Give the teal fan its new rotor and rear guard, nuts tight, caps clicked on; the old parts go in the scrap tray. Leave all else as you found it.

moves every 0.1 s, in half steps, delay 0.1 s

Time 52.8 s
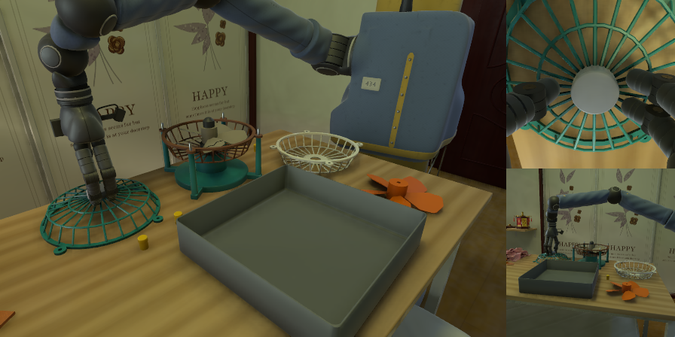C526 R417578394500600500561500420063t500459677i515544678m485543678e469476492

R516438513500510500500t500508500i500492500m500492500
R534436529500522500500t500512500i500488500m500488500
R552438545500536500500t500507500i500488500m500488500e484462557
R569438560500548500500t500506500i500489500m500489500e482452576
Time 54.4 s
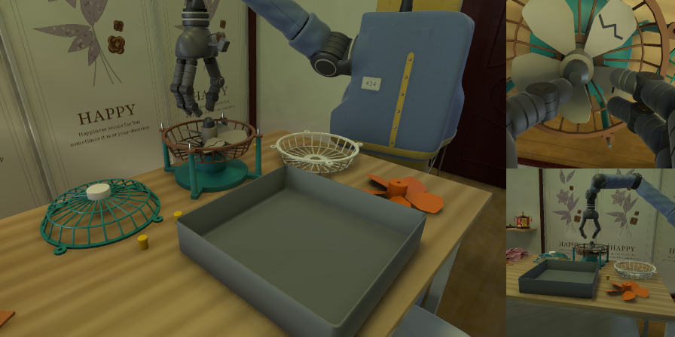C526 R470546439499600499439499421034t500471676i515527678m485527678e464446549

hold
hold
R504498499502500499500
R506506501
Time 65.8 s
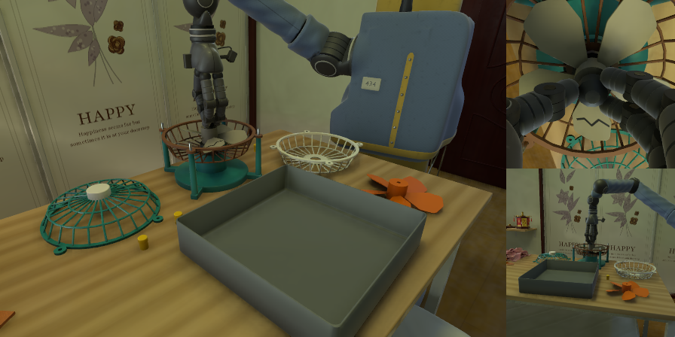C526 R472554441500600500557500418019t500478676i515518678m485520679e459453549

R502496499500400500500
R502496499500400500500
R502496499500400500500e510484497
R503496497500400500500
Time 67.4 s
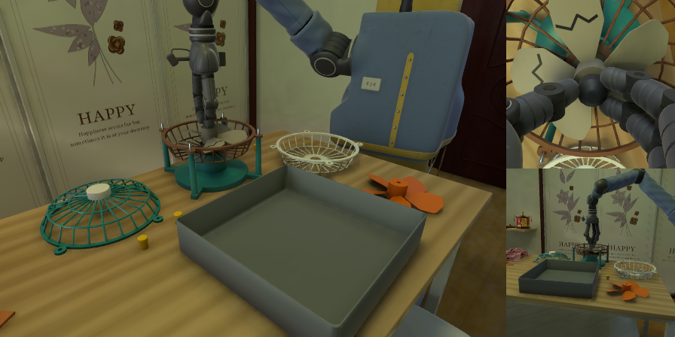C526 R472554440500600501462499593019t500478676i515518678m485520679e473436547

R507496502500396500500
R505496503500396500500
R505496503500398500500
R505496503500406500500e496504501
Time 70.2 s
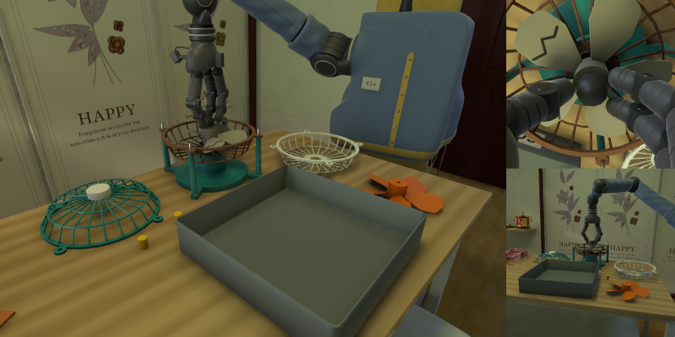C526 R471554441500600500546500589031t500473677i515526678m485527678e461451548

R501496502498600501500
R504498502500600500500e489518496
R504498502500600500500
R504496502501600502500
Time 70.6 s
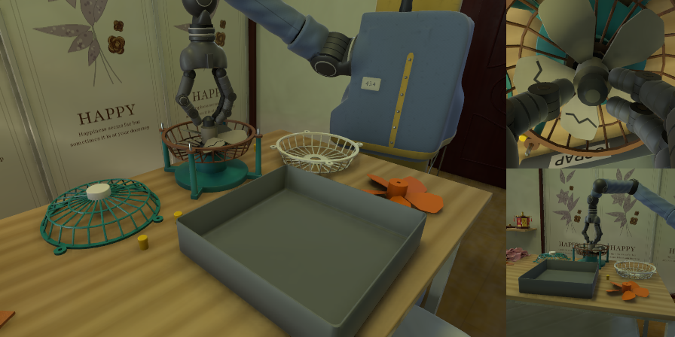C526 R471554441500600500593500536031t500473677i515526678m485527678e458455548

R503496503500600500500e490518498
R501498502500596500500
R504496502500594500500e497504503
R504496502500596500500e500500500
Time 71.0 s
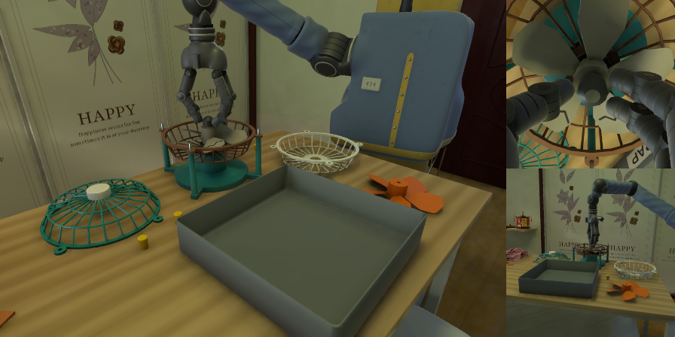C526 R471554441500600500594500467031t500473677i515526678m485527678e457458548

R506496501500598503500
R504498502500598500500e504492502
R504498502500596500500e508486501
R504494502498594501500t500504500i500495500m500496500
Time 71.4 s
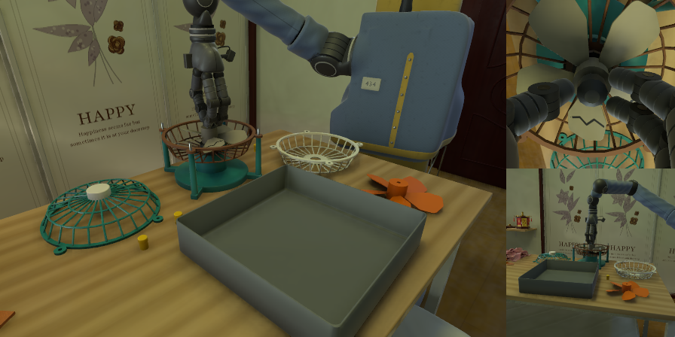C526 R472554441500600500550500414031t500473677i515526678m485527678e457457548

R506498501498596501500t500505500m500495500e492514499
R503498500500598500500t500505500i500495500
R504498499500592500500t500505500i500495500m500495500e499502496
R504498499500580500500t500500499i500495500m500495500
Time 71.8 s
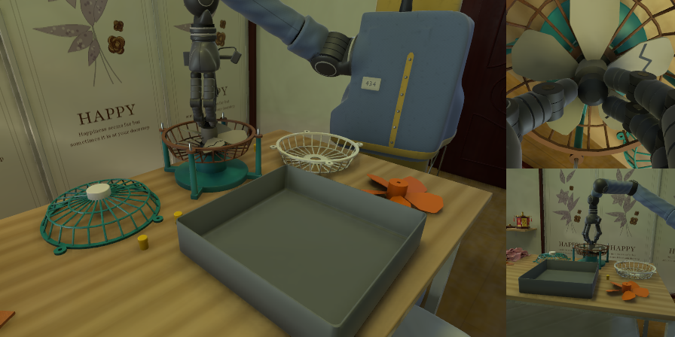C526 R472554441500600500484500401023t500477677i515521678m485522678e457457548

R504496499500552500500t500499500i500500499m500495500e500500500
R503498500500522500500t500506498i500497499m500497499
Rt500513496i500494497m500493497
Rt500518493i500489496m500489495
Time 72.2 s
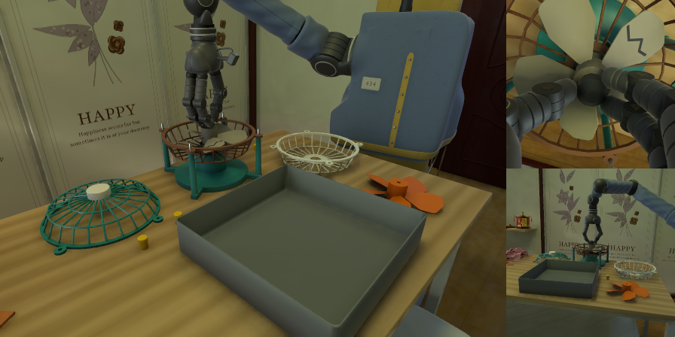C526 R472554441500600500454500411021t500477677i515520678m485521679e457456548

R503496500500484500500i500488496m500488495
R501496502500458500500t500516494
R501496502500432500500e504494502
R501494502500412500500
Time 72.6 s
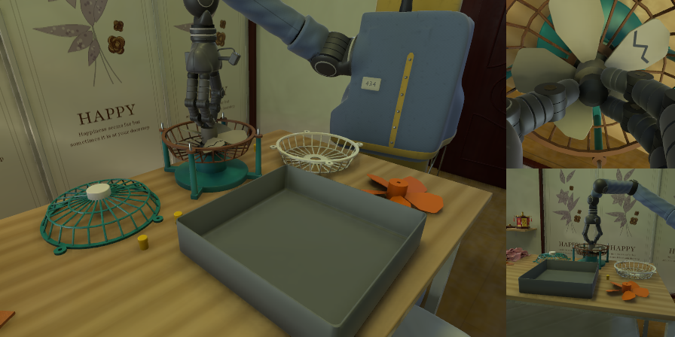C526 R472554441500600500472500404019t500479676i515519678m485520678e457456548

R500494500500402500500e508488501
R502496499500400500500
R502496499500400500500e508486501
R502496499500398500500
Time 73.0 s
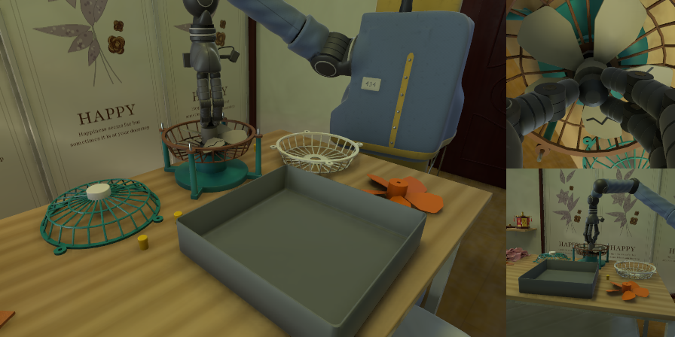C526 R472554441500600500540500408019t500478676i515519678m485520678e459454549

R502496499500398500500e510484500
R502496499500400500500
R502496499500400500500e512484498
R503496497500398500500
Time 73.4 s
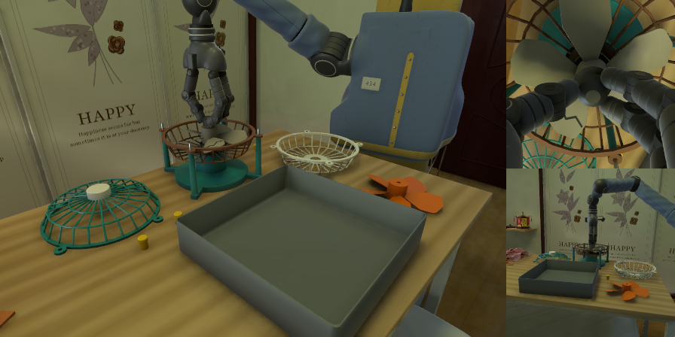C526 R471554441500600500591500458018t500479676i515519678m485520678e461450549

R504496499500398500500
R504496499500400500500e512484498
R504496499500400500500
R504496499500398500500e514482499
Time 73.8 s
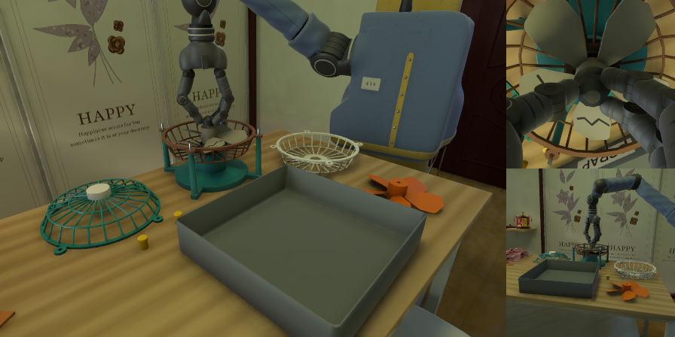C526 R471554441500600500596500529018t500479676i515519678m485520678e464446548

R504496499500398500500
R504496499500400500500e514482499
R504496499500400500500
R506496501500400500500e516480497
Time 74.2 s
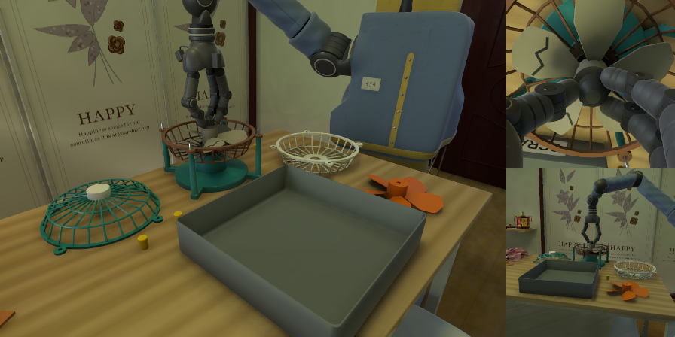C526 R471554440500600500552500585018t500479676i515519678m485520678e468442548

R506496501499398498500
R506496501500398500500e517480496
R506496501500400500500
R507496502500400500500e521480494
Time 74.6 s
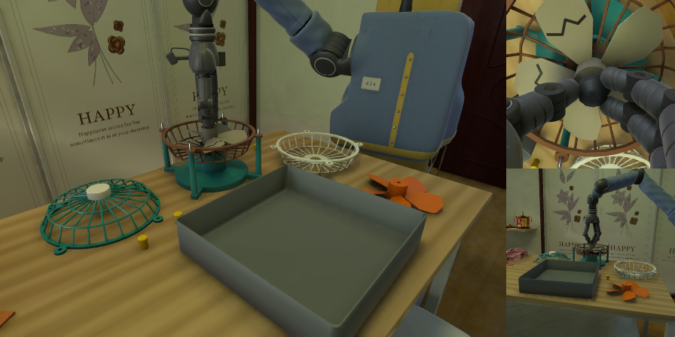C526 R472554440499600500482500598018t500479676i515519678m485520678e472437548

R505496503502398499500
R505496503502396499500
R505496503500396500500
R505496503499398498500
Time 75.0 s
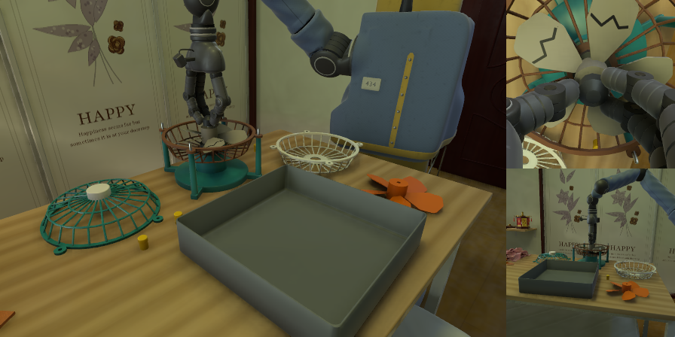C526 R472554440500600500420499561018t500479676i515519678m485520678e476433547

R504496502500404500500e497502500
R503496503500416500500e470530501
R503496503502438499500t500509497i500493498m500493498e455546505
R501496502502468499500t500502500i500499500m500499500e463540502
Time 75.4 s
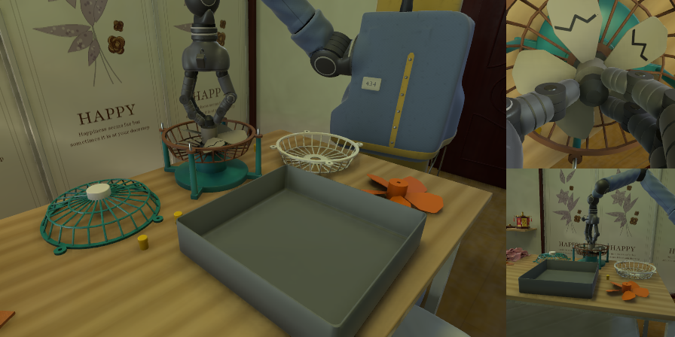C526 R472554441499600500400499500019t500479676i515519678m485521678e476433547

Rt500499500i500501500m500501500
Rt500498500i500503500m500503500e489514499
Rt500497499i500504499m500504499
Rt500497500i500504500m500504500
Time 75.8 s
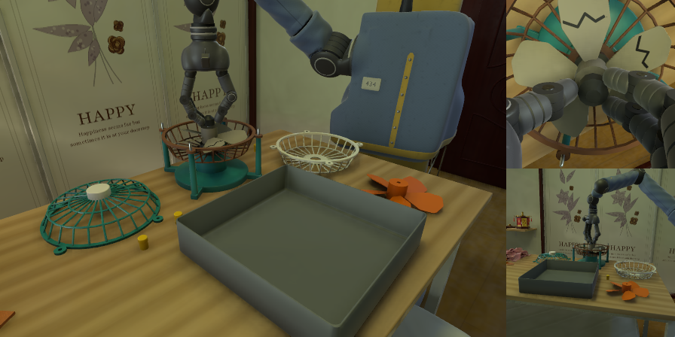C526 R472553441500600500400500492024t500476677i515521678m485523678e471438548

Rt500497500i500503500m500502500
R503496500500510500500i500503500e487514500
R503496500498534501500i500502500e477524503
R503498500498560501500
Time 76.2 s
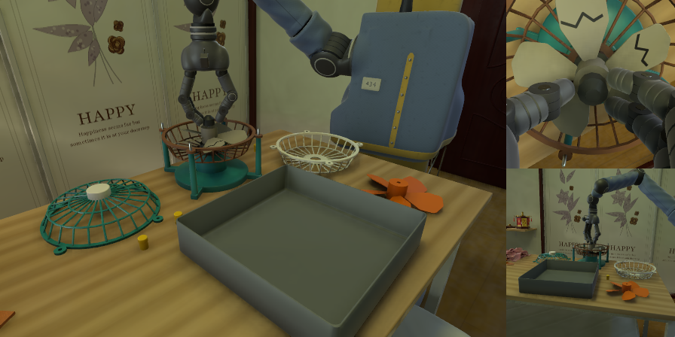C526 R472553441500600500400500497030t500473677i515525678m485525678e471439548

R503498500500580500500
R502496499500594500500
R502496499500598500500e483522495
R502498499500600500500
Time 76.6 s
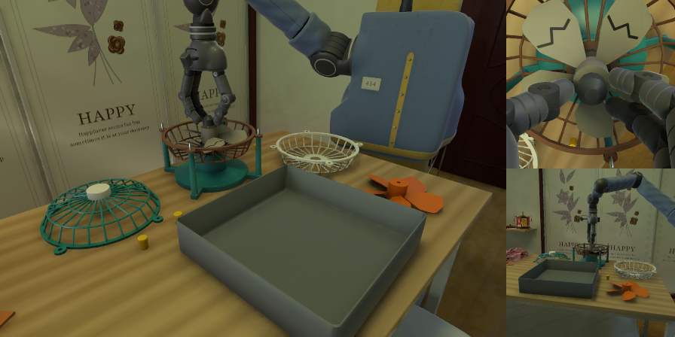C526 R472553440500600500416500554030t500473677i515526678m485525678e466444549

R503496500501600502500m500501500
R501498502501600502500e485522497
R500498500498600501500
R502496499498600501500e486520501
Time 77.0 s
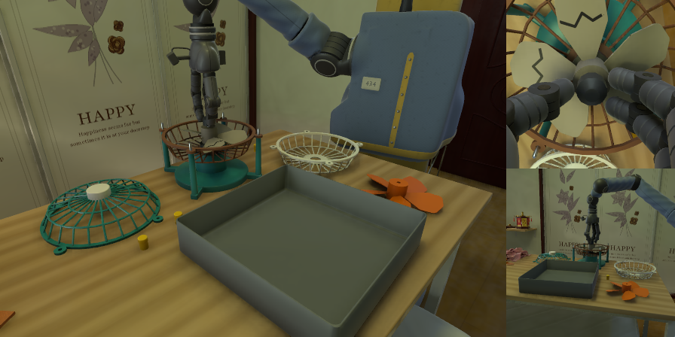C526 R472553441500600500472500596031t500473677i515526678m485526678e463448548

R501496502500600500500
R503498500500600500500
R501498502500600500500e487520497
R501496502500600500500
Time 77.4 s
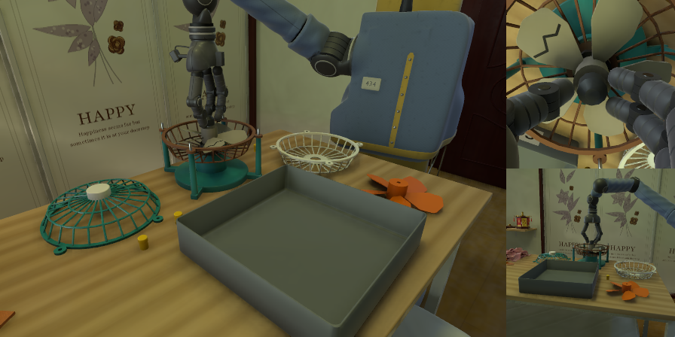C526 R472553440500600500543500590031t500473677i515526678m485526678e460452548

R501496502500600500500
R503498503501600502500e489518499
R504498502501598502500
R504496502500598500500e492514499
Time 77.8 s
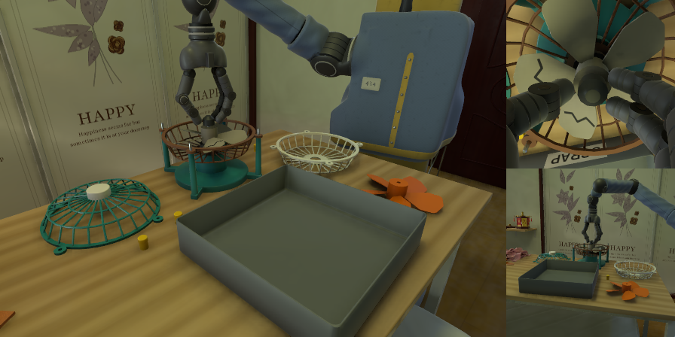C526 R471553441500600500592500540031t500473677i515526678m485526678e458455549

R503496503500600500500
R503498503500600500500
R503498500500598500500e496506501
R503496500498594501500e501496502
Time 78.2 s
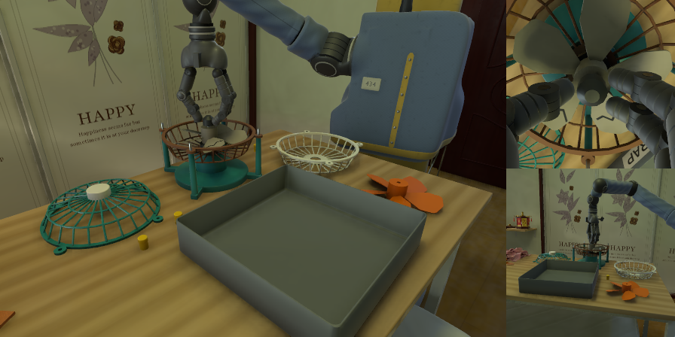C526 R471553441500600500595500470031t500473677i515526678m485526678e456458548

R506496501500592503500
R504498502500592500500e504494499
R504498502500592500500e510486502
R504494502500594500500
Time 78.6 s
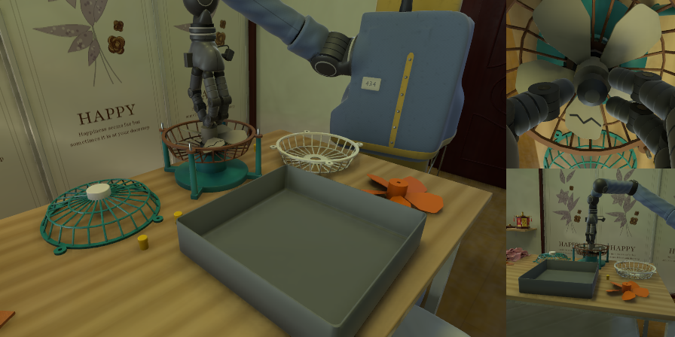C526 R471554441500600500556500417031t500473677i515526678m485526678e457457548

R506496501500598500500t500501500e492514499
R503498500498598501500t500505500i500495500m500495500
R504498499498594501500e490514500
R506498501500590500500t500505500e497502500
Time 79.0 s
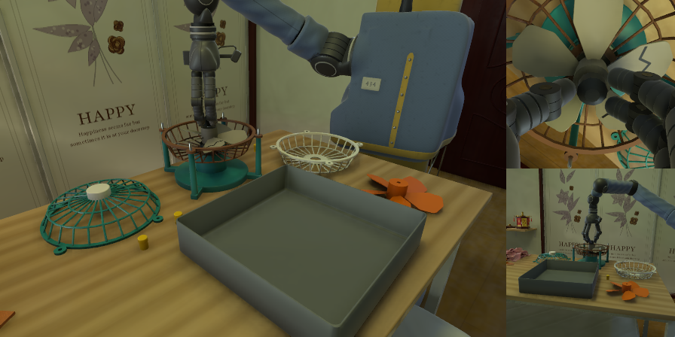C526 R472553441499600500490500400026t500475677i515524678m485524678e457457548

R504496499500580500500t500501500i500495500m500495500
R504496499500564500500i500500501m500495500e497504500
R503498500500536500500t500505498i500498499m500498499
Rt500512496i500495498m500494498
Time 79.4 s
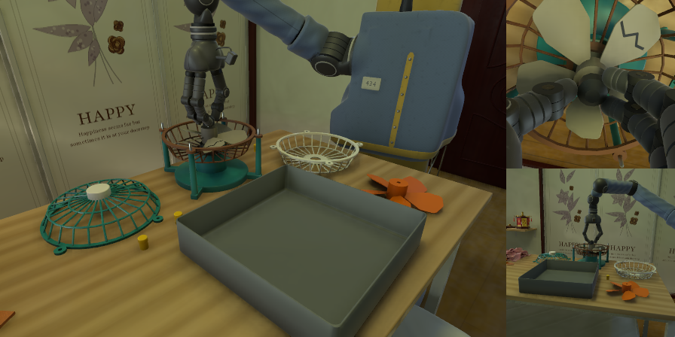C526 R472553441500600500442500419022t500476677i515520678m485521679e457457548

Rt500517494i500490496m500490496
R503496500498494501500t500517494i500490496m500488496
R502496499498472501500i500489496
R500496500500446500500m500488496
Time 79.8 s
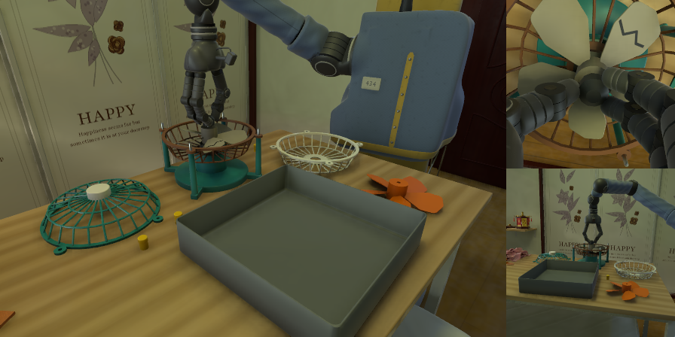C526 R472553441499600500443500418019t500479677i515520678m485521678e457457548

R500496500500422500500e506492501
R500496500500406500500
R500496500500400500500e510486502
R500496500500398500500
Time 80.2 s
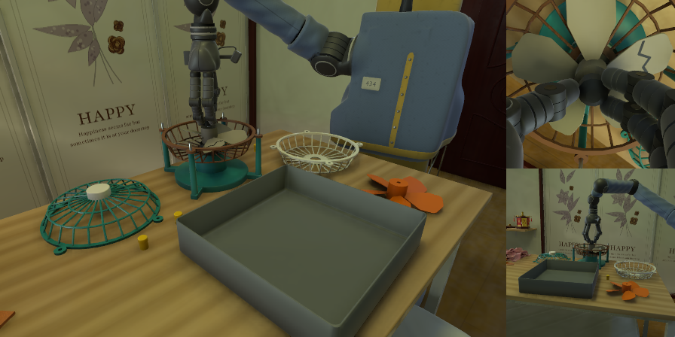C526 R472553441500600500496500400019t500479677i515519677m485520678e458455549

R502496499500398500500e510486500
R502496499500398500500
R502496499500398500500e509486498
R502496499500398500500
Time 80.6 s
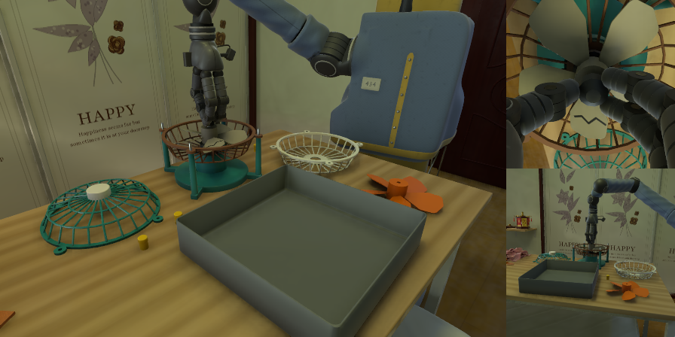C526 R472553441500600500563500422019t500479677i515519677m485521678e460452549

R503496497500398500500e512484498
R503496497500400500500
R504496499500400500500
R504496499500400500500e512484498
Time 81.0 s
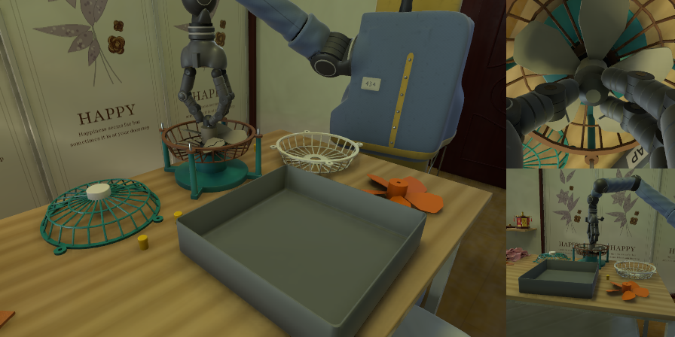C526 R471553441500600500599500484019t500479677i515519677m485520678e462449549

R504496499500400500500
R504496499500400500500
R504496499500400500500e513482497
R506496501500400500500
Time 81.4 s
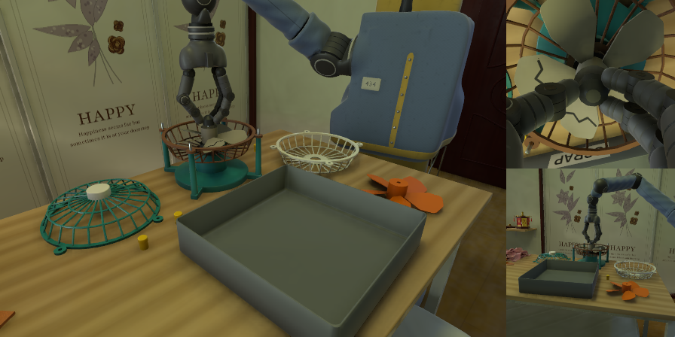C526 R471553441500600500585500553019t500479677i515519677m485521678e465445549

R506496501500400500500
R506496501500400500500e516482497
R506496501500398500500
R506496501500396500500
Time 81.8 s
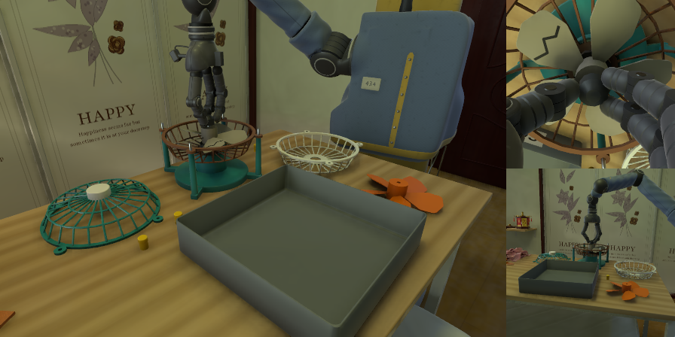C526 R471553440500600500529500596019t500479677i515519677m485520678e469440548

R506496501500396500500e519480495
R505496503500396500500
R505496503500396500500
R505496503500394500500e522478495
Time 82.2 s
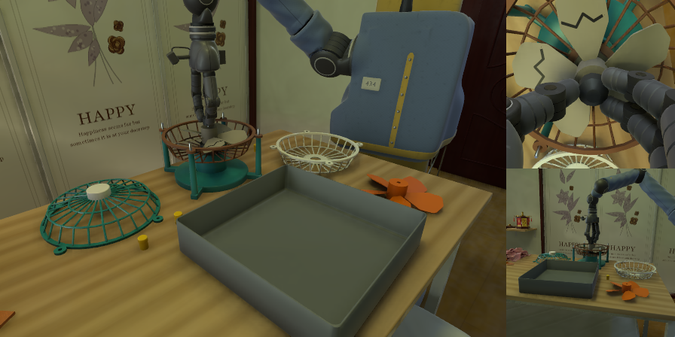C526 R472553440500600500456500590019t500479677i515519677m485520678e473435548

R505496503500396500500
R504496502500398500500
R503496503500400500500e506494498
R503496503500412500500e483518501
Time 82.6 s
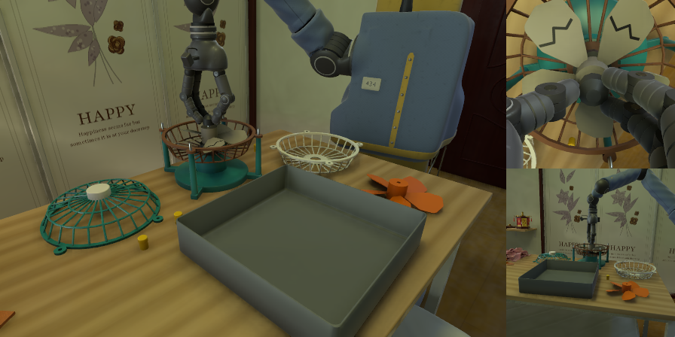C526 R472553440500600500407500536019t500479677i515519677m485521678e478431547

R503496503500428500500t500513495i500491497m500490496e458542505
R501496502500456500500t500506498i500496499m500496499e457546504
R501496502500482500500t500499500i500501500m500501500e469534499
Rt500498500i500502500m500502500
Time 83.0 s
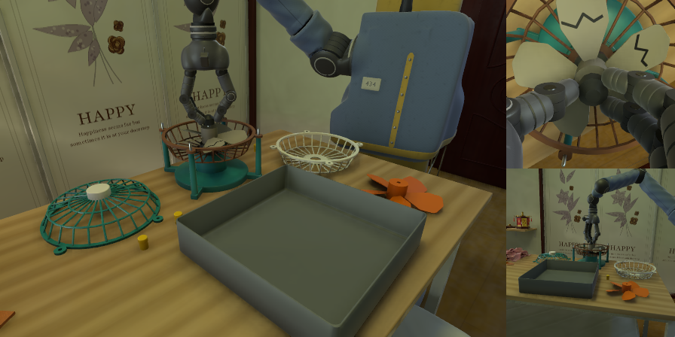C526 R472553441500600500400500493020t500478677i515519678m485521678e473436548

R503496500t500498500i500503500m500503500
Rt500497500i500504500m500504500
Rt500497500i500504500m500504500
Rm500502500
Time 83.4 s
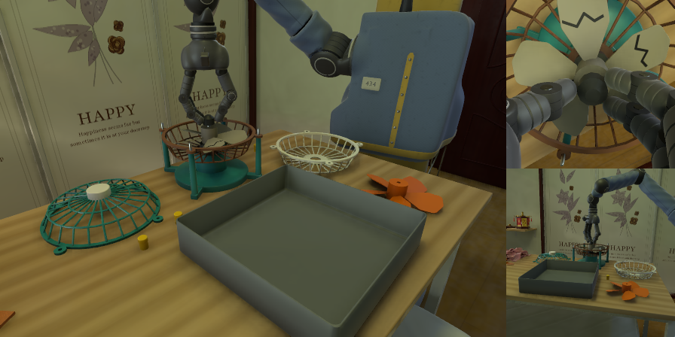C526 R472553441500600500400500493027t500474677i515523678m485524678e471438549

R503496500500504500500m500501500e490512498
R503498500501524502500i500501500e479524496
R503500500501548502500
R503500497500574500500
